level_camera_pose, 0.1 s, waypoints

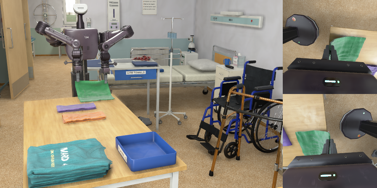R -504 558 2410, 0 100 -1, -35 0 94, 3. L -290 585 2467, 0 100 0, 35 0 -94, 4. Base. Camera 1530, 0 27 96, 100 0 0
R374639853500600499465500594003 L428646867500600500535500406004 B500500500

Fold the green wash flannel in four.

R375642851500600500465500594000 L429649867500600500535500406000 B500499500
